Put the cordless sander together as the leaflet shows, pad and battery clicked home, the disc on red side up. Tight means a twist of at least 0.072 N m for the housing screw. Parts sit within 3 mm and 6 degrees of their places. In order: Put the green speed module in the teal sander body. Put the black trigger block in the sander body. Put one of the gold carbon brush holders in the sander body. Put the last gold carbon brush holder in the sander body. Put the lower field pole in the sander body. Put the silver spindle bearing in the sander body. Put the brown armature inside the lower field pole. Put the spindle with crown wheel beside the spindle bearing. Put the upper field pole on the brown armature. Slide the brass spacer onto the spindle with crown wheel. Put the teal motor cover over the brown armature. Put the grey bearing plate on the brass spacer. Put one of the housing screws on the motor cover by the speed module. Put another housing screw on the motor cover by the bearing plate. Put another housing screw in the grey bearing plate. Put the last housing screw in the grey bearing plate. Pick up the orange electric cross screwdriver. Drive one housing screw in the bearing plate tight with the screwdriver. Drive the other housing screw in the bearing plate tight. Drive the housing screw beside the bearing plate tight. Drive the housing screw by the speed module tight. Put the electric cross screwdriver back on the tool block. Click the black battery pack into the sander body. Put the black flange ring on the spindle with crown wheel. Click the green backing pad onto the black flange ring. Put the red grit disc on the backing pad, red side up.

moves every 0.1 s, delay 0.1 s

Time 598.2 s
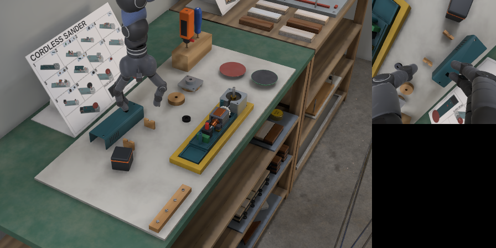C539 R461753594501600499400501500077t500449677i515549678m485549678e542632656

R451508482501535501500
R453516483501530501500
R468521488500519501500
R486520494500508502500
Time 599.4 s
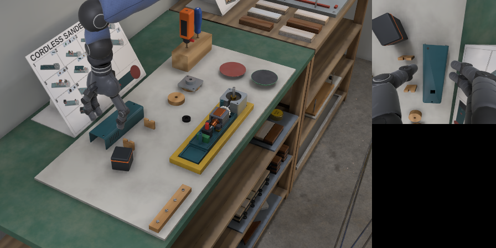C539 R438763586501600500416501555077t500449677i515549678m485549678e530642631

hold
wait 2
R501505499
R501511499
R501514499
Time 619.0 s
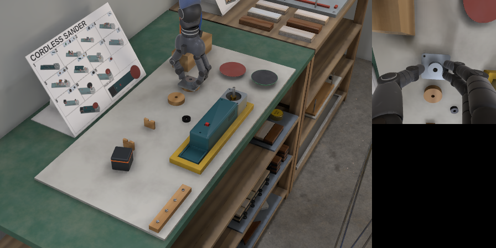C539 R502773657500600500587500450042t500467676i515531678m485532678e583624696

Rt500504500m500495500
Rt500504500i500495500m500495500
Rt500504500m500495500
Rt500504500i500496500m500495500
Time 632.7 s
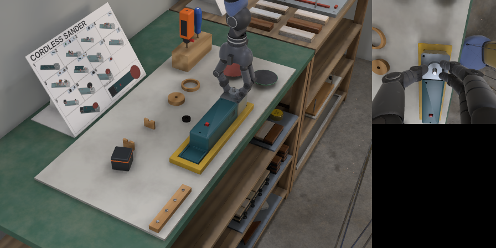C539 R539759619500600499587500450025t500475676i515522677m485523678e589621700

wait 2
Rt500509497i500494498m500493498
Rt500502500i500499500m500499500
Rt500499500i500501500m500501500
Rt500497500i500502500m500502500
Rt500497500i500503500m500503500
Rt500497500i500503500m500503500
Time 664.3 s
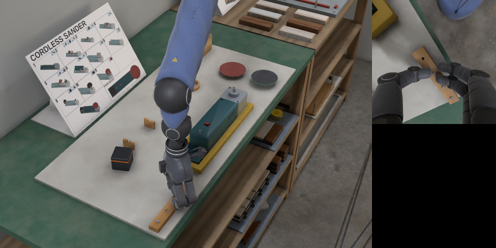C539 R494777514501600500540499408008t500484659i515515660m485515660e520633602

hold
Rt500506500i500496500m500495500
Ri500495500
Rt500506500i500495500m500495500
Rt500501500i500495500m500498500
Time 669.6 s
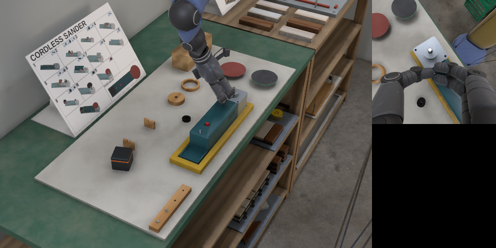C539 R529759611539591517540500408000t500488659i515509660m485511661e546610663

R501500498500501501500
R502500499498500504500
R503500500496500510500
R504500501493500516500
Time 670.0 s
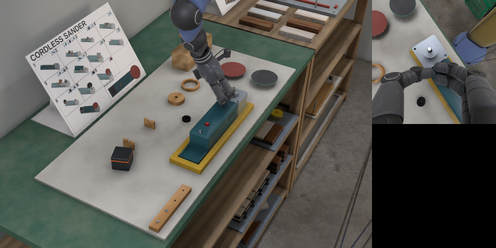C539 R529760611533593515540500408000t500488659i515509660m485511661e549611667

R506499500492500518500e545508549
R506499500492500519500e551517551
R504500500492500519500
R503501500493500516500
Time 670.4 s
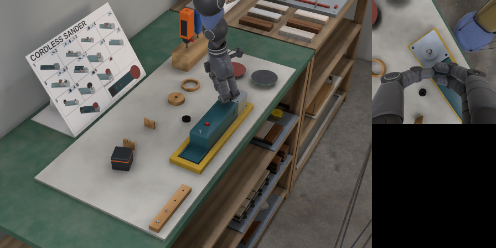C539 R530760611511599505540501408000t500488659i515509660m485511661e563613681

R501499499
hold
hold
hold
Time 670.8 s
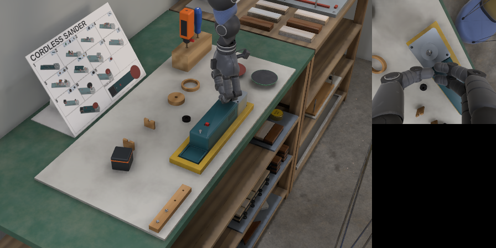C539 R530761611501600501540500408000t500488659i515509660m485511661e573615690

hold
R502498499500500501500
R502498499
R502499500
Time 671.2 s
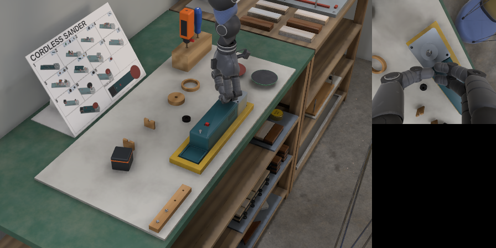C539 R530760612500600501540500408000t500488659i515509660m485511661e574615690

R501499500
R500499500
hold
R499498499
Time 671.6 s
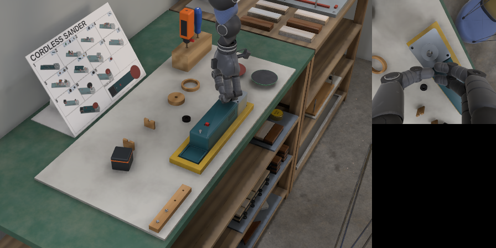C539 R530761612500600501540501408000t500488659i515509660m485511661e574616691

R500498498
R501499498
hold
R502500499
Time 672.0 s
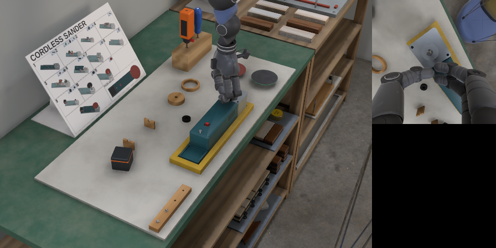C539 R530761612500600501540501408000t500488659i515509660m485511661e574616691

R501500499
R501501499
hold
hold
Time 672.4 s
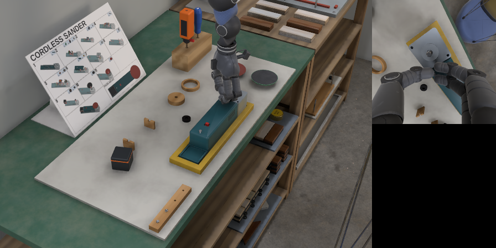C539 R530761612500600501540501408000t500488659i515509660m485511661e574616691

hold
hold
hold
R501498498
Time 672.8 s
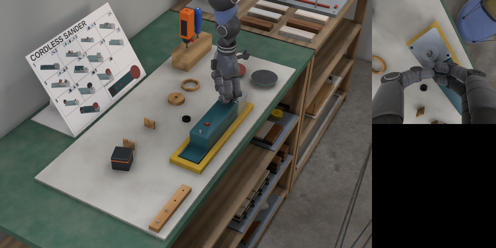C539 R530761612500600501540501408000t500488659i515509660m485511661e574616691

hold
hold
Rt500501499m500497498
Rt500501500m500499499
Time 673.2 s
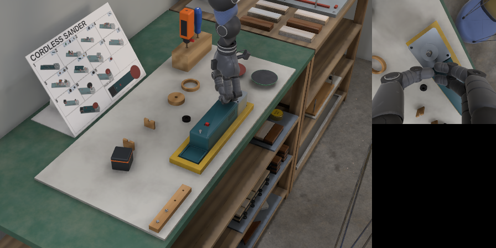C539 R530761612500600501540501408000t500488659i515509660m485511661e574616691

Rt500499500m500501500
Rt500498500i500502500m500502500
Rt500496500i500504500m500504500
Rt500495500i500506500m500505500
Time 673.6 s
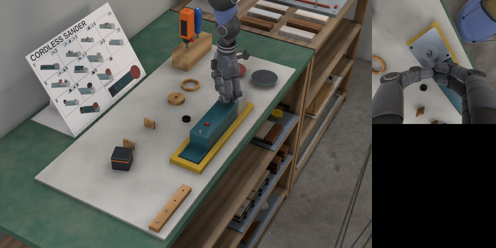C539 R530761612500600501540501408003t500486659i515511660m485513660e574616691

Rt500496500m500503500
hold
Ri500502500
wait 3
R501496499
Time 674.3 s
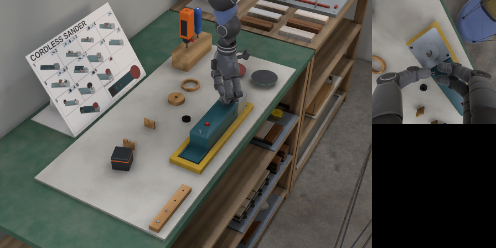C539 R530761612500600501540501408011t500482659i515516660m485516660e574616691

R501494499
R501490499
R501489498
R500491498
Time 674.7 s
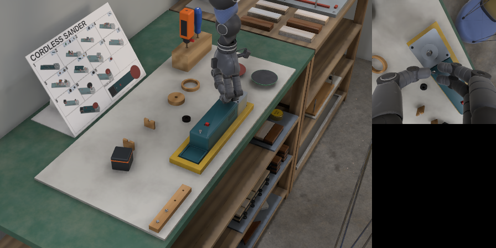C539 R531759612500600500540501408011t500482659i515516660m485516660e575615691

hold
hold
hold
R496499487500502500500t500501499i500499500m500499499
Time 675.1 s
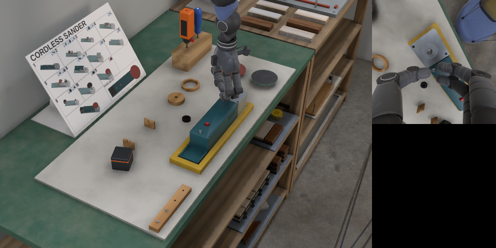C539 R530757612500600501540501408011t500482659i515516660m485516660e575614691

R491499472500505500500e477502483
R484499456500508500500t500501500m500499500e464503472
R480499446500510500500t500501500e459506465
R478499441500512500500e458510460
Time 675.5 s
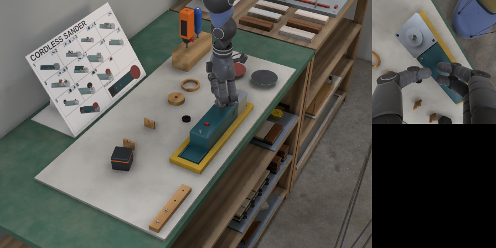C539 R524758596500600500530500405009t500483659i515515660m485515660e561615680

R478499440500513500500e459511457
R479499442500514500500e463511458
R480499443500515500500e466511458
R479498441499516500500e468513455
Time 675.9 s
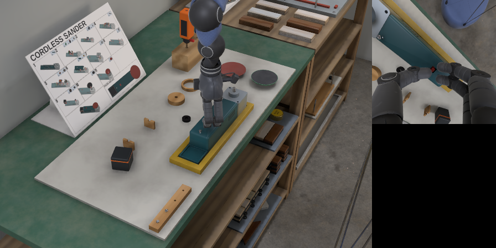C539 R515758572501600500510500401009t500483659i515515660m485515660e545619661

R478499442500516501500e470512454
R478500441500517501500e472513453
R478500442500516501500e475514453
R479499442500516500500e477515451
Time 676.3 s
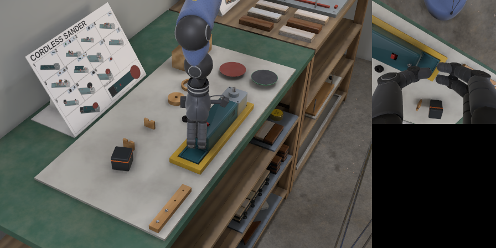C539 R507758551501600500489500401009t500483659i515515660m485515660e535623646

R479498442499515500500e479513450
R479499443499515501500e482511452
R479500442500514501500e483511448
R479502442500513501500e485513446
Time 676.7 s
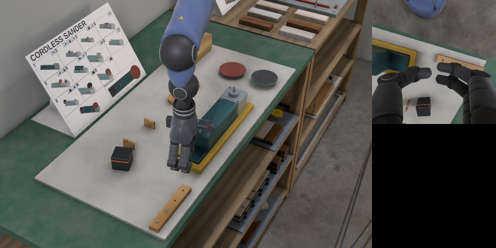C539 R497758525501600500465500406009t500483659i515515660m485515660e524629619

R479507443500512501500e488517446
R482522451500509501500e493523452
R486535462500506501500
R492536478
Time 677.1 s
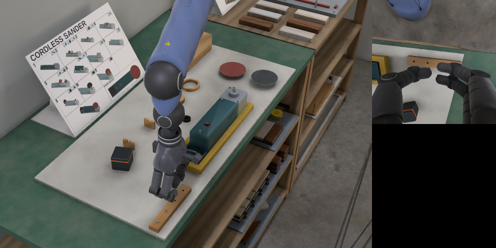C539 R489764506501600500453501412009t500483659i515515660m485515660e520634602

R497527492
R501514500
hold
hold
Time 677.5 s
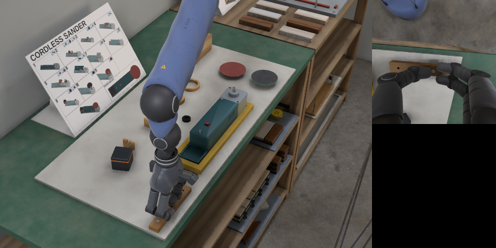C539 R488774502501600500452500412009t500483659i515515660m485515660e521643594

hold
R500499499500501500500
hold
R501502499
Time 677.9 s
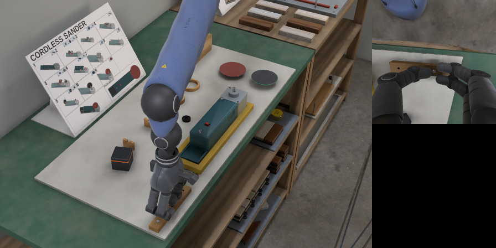C539 R488774502501600500451500413009t500483659i515515660m485515660e521643595

R501506499
R501508499
R501506499
hold
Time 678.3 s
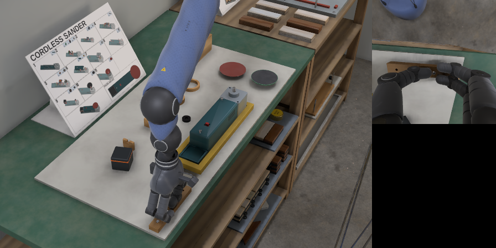C539 R488777502501600500451500413009t500483659i515515660m485515660e521644594

R501500499
R501500499
hold
hold
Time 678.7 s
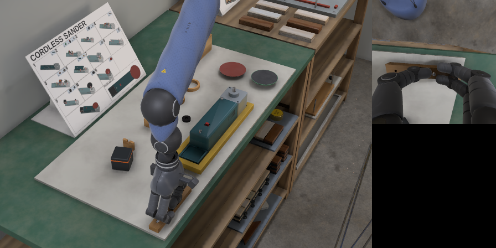C539 R488778502501600500451500413009t500483659i515515660m485515660e521645594

hold
R500497499
R500496498
hold
R501500499
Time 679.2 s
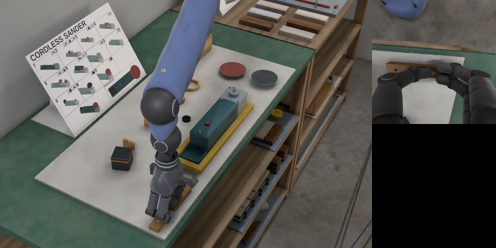C539 R488777502501600500451500413009t500483659i515515660m485515660e521645594

hold
R501501499
hold
hold
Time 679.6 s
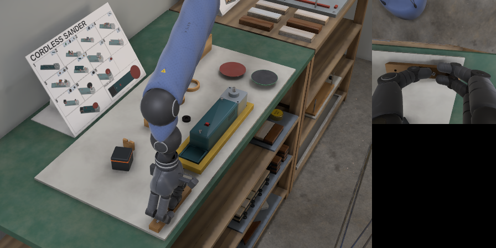C539 R488777502501600500451500413009t500483659i515515660m485515660e521645594

hold
Rt500505500i500495500m500495500
hold
Rm500495500
Rt500504500i500495500m500495500
Rt500500499i500500501m500499499
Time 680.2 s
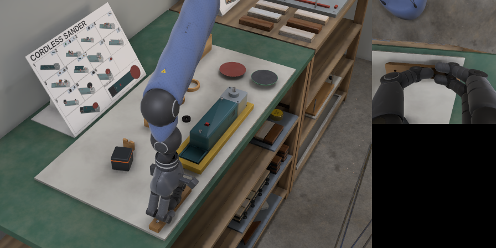C539 R488777502501600500451500413001t500487659i515511660m485511661e521645594

Rt500501498i500500499m500498498
Rt500502498i500500499m500497498
Rt500503498i500498499m500496498
Rt500503499
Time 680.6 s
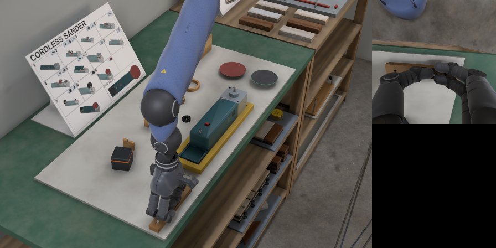C539 R488778502501600500451500413000t500488658i515510659m485511661e521645594

R501498499i500499500
R501497499500500501500t500502499
R501495499m500497498
R501495499i500501500
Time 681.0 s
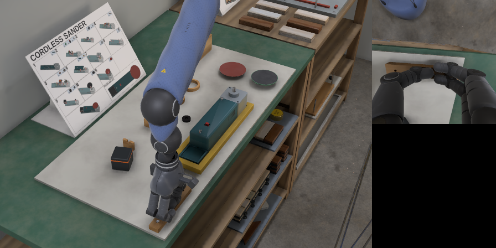C539 R488777502500600500451500413000t500488658i515508659m485511661e521645594

R501495499
hold
hold
hold
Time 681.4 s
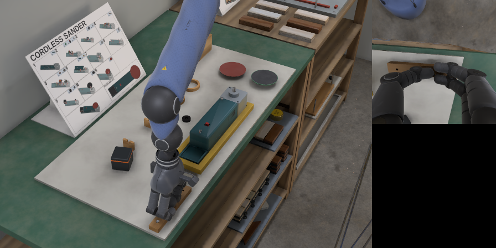C539 R488776502500600500451500413000t500488658i515509659m485511661e521644595

hold
R501486499e498490500
R502472501
R506458509500500499500t500501499
R512455520499500498500
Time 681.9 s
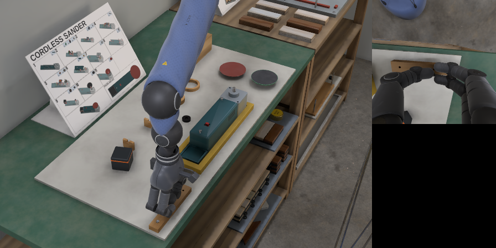C539 R488770502500600500451499413000t500488658i515509659m485511661e521640596

R518463534498500497500e505478544
R523476545498500496500e510486552
R526489550498500494500e514494554
R527496552498500494500e518499556
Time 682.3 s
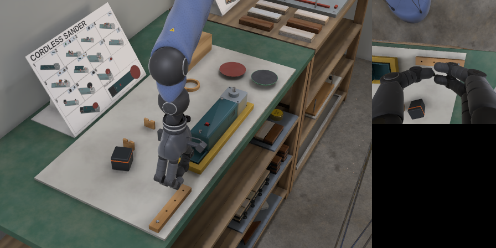C539 R495756515502600498451499413000t500487658i515509659m485511660e523631613

R528501552497500493500e521502556
R528501551497500493500e524504555
R527500551497500493500e526503553
R527499552497500493500e528501552
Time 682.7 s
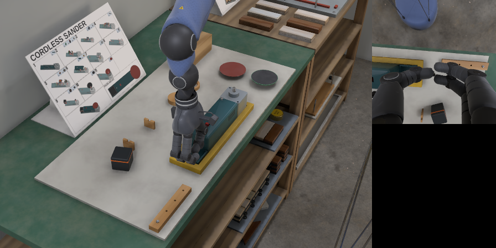C539 R507755539512599493451499413000t500487658i515509659m485511660e534631642

R528500553497500493500e530500551
R528499553497500493500e532499549
R527499552496500493500e533499546
R527499551496500493500e534499543
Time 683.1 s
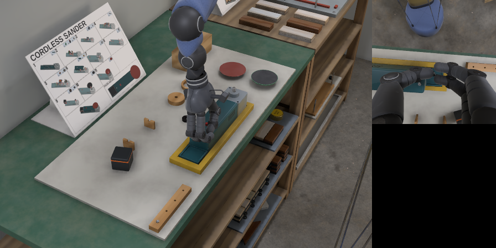C539 R517756559519597489451499413000t500487658i515509659m485511660e544631658

R527500552497500493500e535498541
R527500551497499493500e534497537
R527500552497499493500e537497537
R527499551497500494500e538498535
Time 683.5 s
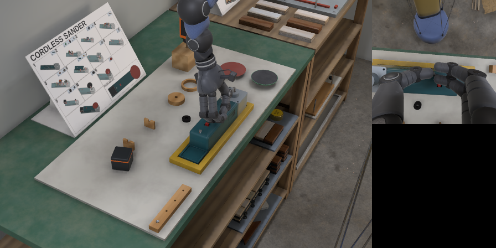C539 R529756583529594483452499412000t500487658i515509659m485511660e563629680

R528500552498500495500e537495532
R527502549499500495500
R520504537
R512506521500500498500
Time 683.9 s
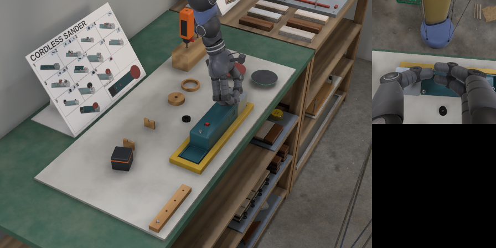C539 R539756602535591480451499413000t500487658i515509659m485511660e574627690

R505504508
R502501502
hold
hold
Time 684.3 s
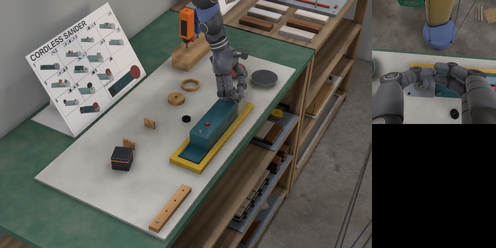C539 R542758608537591479451500413000t500487658i515509659m485511660e578628693

R501500499
R501502499
R501503499
R501502498
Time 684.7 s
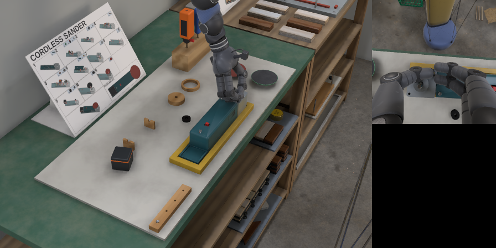C539 R542759609537591480451500413000t500487658i515509659m485511660e578628693

R500501498
R500500499500500501500
R501500499503500505500
R503500498506500511500
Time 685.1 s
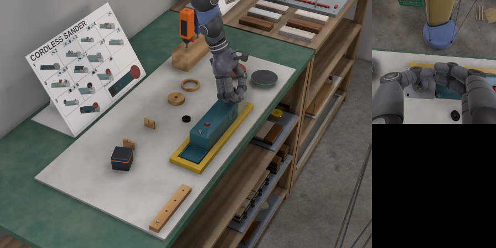C539 R542760609536591480451500413000t500487658i515509659m485511660e579629693

R505499497509500516500
R505499497510500517500e512495509
R505499496510500517500e508497506
R504500496509500517500e507501504
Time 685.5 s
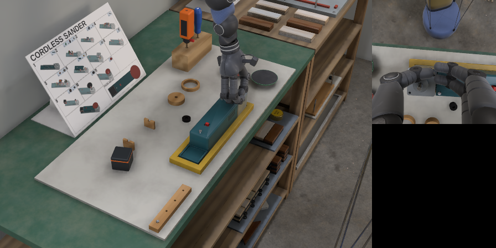C539 R543761608518598490452500412000t500487658i515509659m485511660e582628695

R504500497507500514500
R503500498
hold
hold
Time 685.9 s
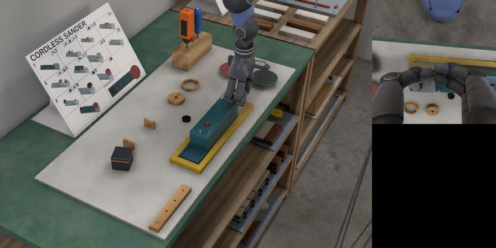C539 R544761608500600500452500412000t500487658i515509659m485511660e584628696

hold
hold
R500498498
hold
R501499499
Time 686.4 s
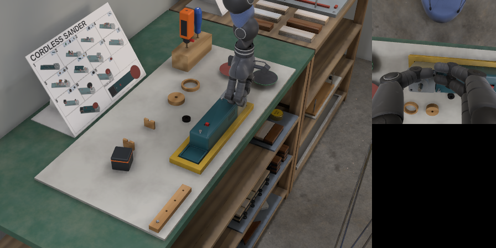C539 R543761608500600499452500412000t500487658i515509659m485511660e583628696

hold
R501499500
hold
R499498499
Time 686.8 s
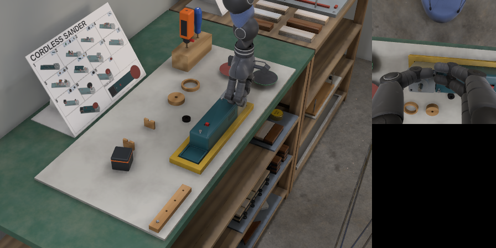C539 R543761608500600499452500412000t500487658i515509659m485511660e584628696

hold
R501499498
R502500498
R502501499
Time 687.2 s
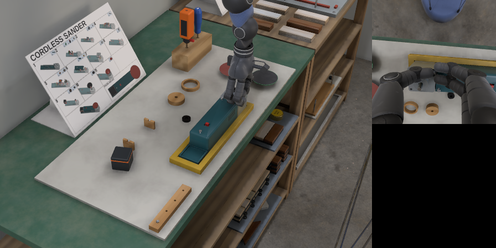C539 R543761608500600499452500412000t500487658i515509659m485511660e584628696

hold
R501500499
R501500499
Rm500497499
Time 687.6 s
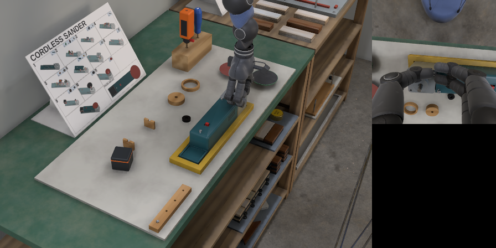C539 R543762608500600499452500412000t500488658i515509659m485511660e584629696

hold
hold
R501498499
R501497499
R500496499
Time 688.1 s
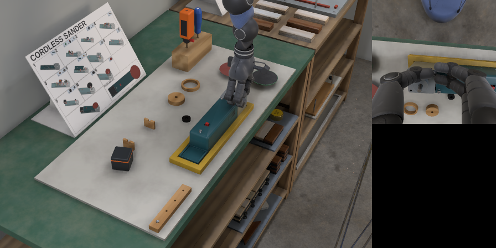C539 R543762608500600499452500412000t500488658i515509659m485512661e584629696

R500496498m500496498
hold
R503499498t500501500
R503499499
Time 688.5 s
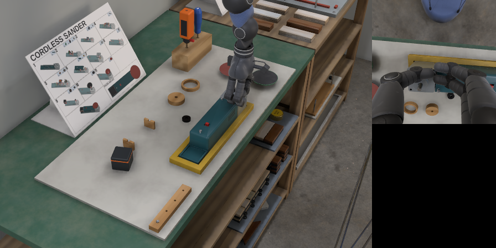C539 R543761608500600499452500412000t500489658i515509659m485509660e583628696

R502499501
R499498501
R498499499
R499499498
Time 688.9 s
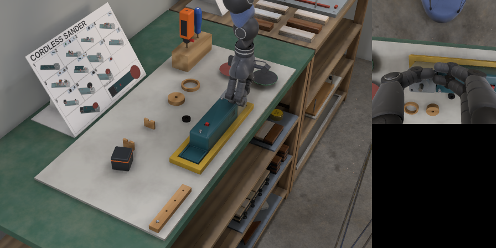C539 R543761608500600499452500412000t500489658i515509659m485508659e584628696

R501499498
R502499499
R502500499
R502501499
